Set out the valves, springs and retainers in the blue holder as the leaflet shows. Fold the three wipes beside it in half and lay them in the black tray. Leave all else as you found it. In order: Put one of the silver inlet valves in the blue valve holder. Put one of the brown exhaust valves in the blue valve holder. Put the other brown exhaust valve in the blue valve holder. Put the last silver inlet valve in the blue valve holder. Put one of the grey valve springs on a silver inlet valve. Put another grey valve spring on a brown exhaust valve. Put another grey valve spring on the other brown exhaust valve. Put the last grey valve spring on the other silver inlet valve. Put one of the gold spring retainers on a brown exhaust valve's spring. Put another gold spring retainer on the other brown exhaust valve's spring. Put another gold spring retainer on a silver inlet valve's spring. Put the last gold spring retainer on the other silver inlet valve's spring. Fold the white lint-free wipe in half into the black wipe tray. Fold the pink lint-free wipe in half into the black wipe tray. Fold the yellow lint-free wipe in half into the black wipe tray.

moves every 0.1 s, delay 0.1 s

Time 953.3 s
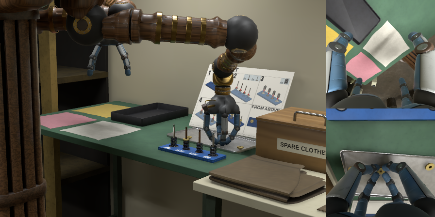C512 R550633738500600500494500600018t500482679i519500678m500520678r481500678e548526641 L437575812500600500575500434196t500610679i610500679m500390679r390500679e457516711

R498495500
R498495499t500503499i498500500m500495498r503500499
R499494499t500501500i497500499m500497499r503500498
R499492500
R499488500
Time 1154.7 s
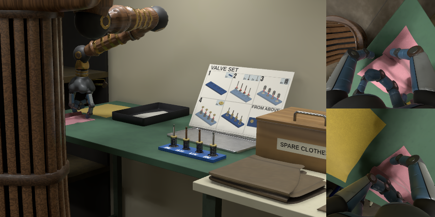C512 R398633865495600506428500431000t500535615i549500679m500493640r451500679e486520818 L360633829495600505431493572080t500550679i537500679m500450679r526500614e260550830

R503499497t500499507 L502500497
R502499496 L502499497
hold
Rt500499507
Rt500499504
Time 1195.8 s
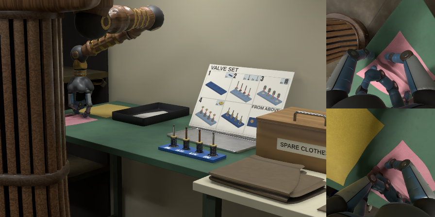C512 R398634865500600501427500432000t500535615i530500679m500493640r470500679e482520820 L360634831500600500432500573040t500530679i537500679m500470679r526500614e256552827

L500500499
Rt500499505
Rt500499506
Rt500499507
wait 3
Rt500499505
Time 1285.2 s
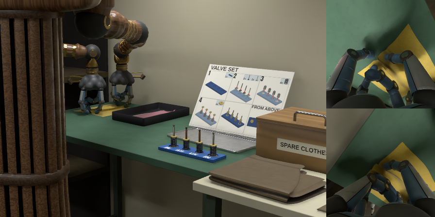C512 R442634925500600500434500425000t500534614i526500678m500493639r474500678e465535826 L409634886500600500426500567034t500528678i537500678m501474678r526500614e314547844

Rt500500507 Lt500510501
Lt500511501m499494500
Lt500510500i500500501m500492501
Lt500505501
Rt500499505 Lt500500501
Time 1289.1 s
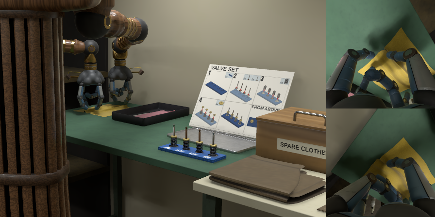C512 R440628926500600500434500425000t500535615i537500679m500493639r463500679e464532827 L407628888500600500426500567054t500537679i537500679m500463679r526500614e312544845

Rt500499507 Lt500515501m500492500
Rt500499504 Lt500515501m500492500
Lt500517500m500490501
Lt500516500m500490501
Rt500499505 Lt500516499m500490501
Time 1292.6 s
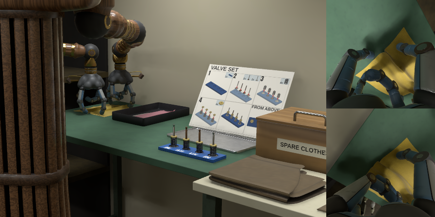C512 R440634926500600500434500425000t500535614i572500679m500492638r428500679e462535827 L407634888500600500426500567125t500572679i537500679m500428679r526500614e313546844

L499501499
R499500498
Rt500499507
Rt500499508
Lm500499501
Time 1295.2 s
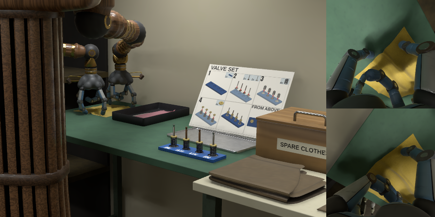C512 R441634926500600500434500425000t500535615i583500679m500493639r420500680e462535827 L407634888500600500426500567140t500580679i537500680m500420679r526500614e314547844

Rt500499507i495500500r492498499
Ri495500500r496499499 Li502500500
Ri498500500r503501499 Li502500499
Ri497500501r505501500
Rt500499507i496500501r505501500 Li502500499
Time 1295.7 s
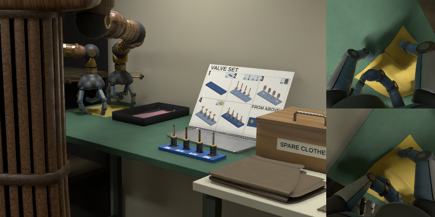C512 R441634926500600500434500425000t500535614i578500679m500492638r417499679e462535827 L407634888500600500426500567140t500580679i538500678m500420679r526500614e314547844

Rt500499508 L499500499t500507501m500491500
Rt500499507i495500500 Lt500509500i499500500m500487499
Lt500509500m500486498
Ri497500499 Lm500487498
Ri500500499 Li498500501m500497500
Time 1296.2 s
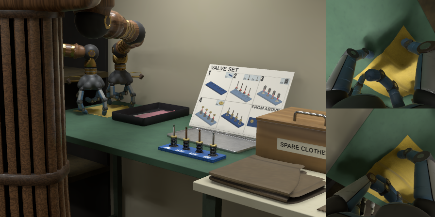C512 R441634926500600500434500425000t500535614i574500679m500493638r419500679e461535827 L407634888500600500426500567164t500590679i538500678m500407677r526500614e313547844

Ri503500499 Li496500501m500503501
Rt500499507i503500500 Li495500501
Rt500499508i503500501 Lm500504501
Rt500499507i503500501 Li495499500
Li496500499
Ri502500500 Li497500498
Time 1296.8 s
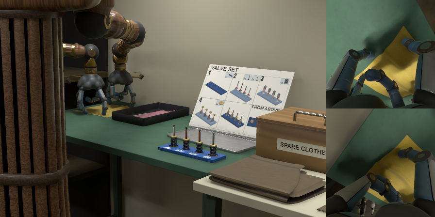C512 R440634926500600500434500425000t500535615i578500679m500493639r420500679e462536827 L407634888499600500425500567161t500590679i536500680m500410678r526500614e314547844

Li500500498
Ri503500499 Li503500499
Rt500499507i509500500r492500500 Li505500499
Rt500499508i511500500r490500500 Li502500500
Rt500499507i507500500r487501498 Li500500501
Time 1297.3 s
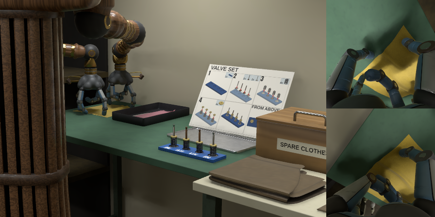C512 R441634926500600500434500425000t500535615i585500679m500493639r415500679e462535827 L407634888500600500426500567161t500590679i538500678m501410679r526500614e313547844

Ri504500500r490500499
Rr495500500
Ri502500500r501500501 Li498501501
Ri502500500r503500501
Li498501501
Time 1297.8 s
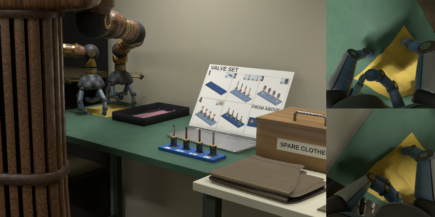C512 R441634926500600500434500425000t500535614i588500679m500493638r408500678e462535827 L407634888500600500426500567161t500590679i537500679m500410679r526500614e313547844

Rr502500500
Rt500499506
Rt500499505 Li499501499
Rt500499504
Li500501498
Lt500506500m500495500
Lt500507500
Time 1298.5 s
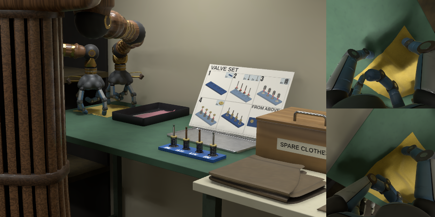C512 R441634926500600500434500425000t500535615i589500679m500493640r410500679e462536827 L407634888500600500425500567161t500590679i537500679m500410679r526500614e314547844

Li501500501
hold
Li500499501
Li500499501
Li500498501
Li501497502
hold
Li502497502
Li503497501
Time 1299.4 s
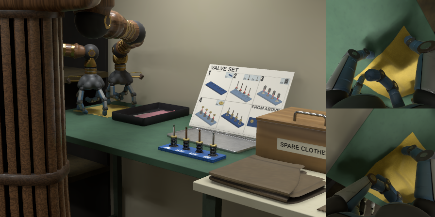C512 R441634926500600500434500425000t500535615i589500679m500493640r410500679e462535827 L407634888500600500426500567172t500597679i536500679m500406679r526500614e313547844

Li504497500
hold
Ri506500500r495500500 Li505498500
hold
Ri504500500 Li504499501
Li502501501
Li501502502
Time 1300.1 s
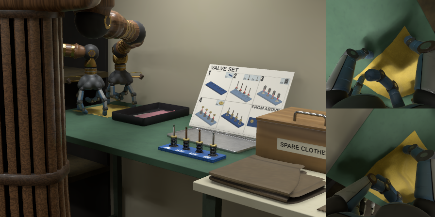C512 R441634926500600500434500425000t500535615i593500679m500493640r406500679e462535827 L407634888500600500426500567172t500597679i539499679m500406679r526500614e313547844

Li498503502
Ri501500499 Li496503501
Li496503501
Ri501500500 Li497503500
Li497503499
Li498503498
Li501502498
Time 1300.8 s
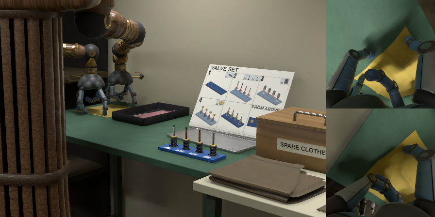C512 R441634926500600500434500425000t500535615i594500679m500493640r406500679e462536827 L407634888500600500425500567172t500597679i535501679m500406679r526500614e314547844

Li503501499
Li505499499
R499496498 L499497499i502498501
R499493498 L500494499i500498501
R501491497 L501492498
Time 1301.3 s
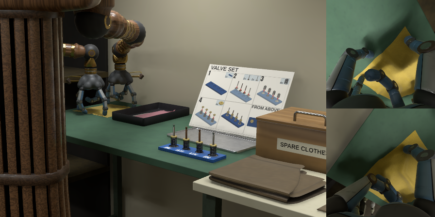C512 R440633927500600500434500425000t500535615i594500679m500493640r406500679e462535827 L407633888500600500426500567172t500597679i539500679m500405679r526500614e313546844

R502489496 L501490497i498500500
R503490496 L501490497i499500500
R502491497 L501492496
L500495497
R500497498
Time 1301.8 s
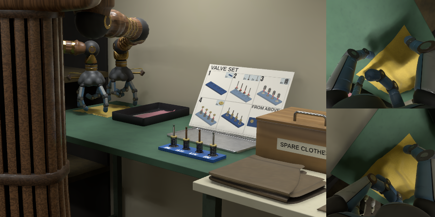C512 R442629926500600500433500425000t500535615i594500679m500493640r406500679e465532826 L408629887500600500426500567172t500597679i538500679m500405679r526500614e313545844

hold
hold
Lt500491500m500507500
Lt500475503m500514502
Lt500480503
Lt500484503m500509502
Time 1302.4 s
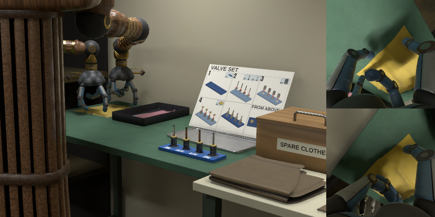C512 R442629926500600500434500425000t500535615i594500679m500493640r406500679e466532826 L408629887500600500426500567147t500581681i538500679m500414680r526500614e313545844

Lt500485502m500508502
Lt500484501m500508502
Lt500484501m500509502
Lt500484500m500509501
Lt500484499m500510501
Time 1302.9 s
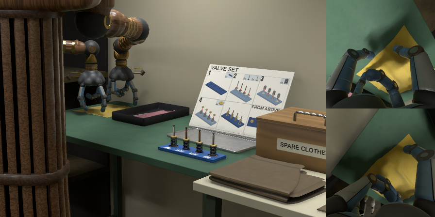C512 R442629926500600500434500425000t500535615i594500679m500493640r406500679e466532826 L408629887500600500426500567110t500556684i538500679m500427682r526500614e313545844

Lt500483498m500510501
Lt500484497m500510500
Lt500484497m500510500
Ri490500501r511500501 Lt500487497m500510500
Ri486500502r514500502 Lm500509500
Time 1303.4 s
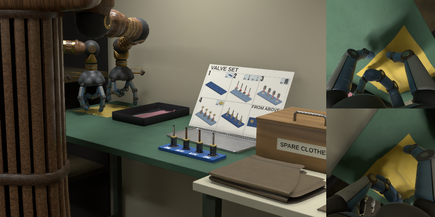C512 R442629926500600500434500425000t500535615i594500679m500493640r406500679e466532826 L408629887500600500426500567073t500533681i538500679m500440683r526500614e313545844

Rr511500502 Lm500509500
Ri490500502r509500502 Lm500509500
Ri490500502r509500502 Lm500509499
Ri490500502r509500502 Lm500510499
Rt500499505i490500501r509500501 Lm500510498
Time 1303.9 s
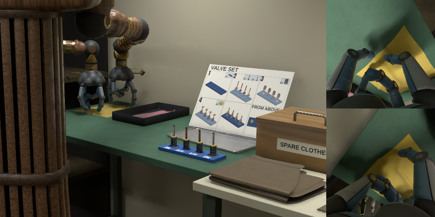C512 R442629926500600500434500425000t500535615i576500682m500493640r423500682e466532826 L408629887500600500426500567050t500525679i538500679m500455683r526500614e313545844

Rt500499506i490500501r510500501 Lm500510498
Ri490500501r510500501 Lm500510498
Rt500500507i490500500r509500501 Lm500509498
Ri490500500r509500500 Lm500509498
Ri490500500r510500500
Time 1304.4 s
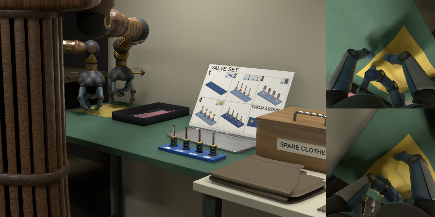C512 R442629926500600500434500425000t500535615i563500683m500493639r436500683e466532826 L408629887500600500426500567037t500525679i538500679m500469680r526500614e313545844

Rt500499507i491500500r510500500
Ri490500500r509500500
Ri490500499r509500499
Ri490500499r510500499
Ri490500499r509500499
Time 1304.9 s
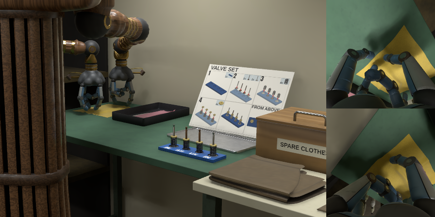C512 R442629926500600500434500425000t500535615i546500683m500493639r451500683e466532826 L408629887500600500426500567031t500525679i538500679m500475679r526500614e313545844

Rt500499506i490500499r509500500
Rt500499504i490500498r509500499 Lt500498500m500503500
Ri490500498r509500499
Rt500499505i490500497r510500497 Lt500498500
Rt500499506i492500498r510500497
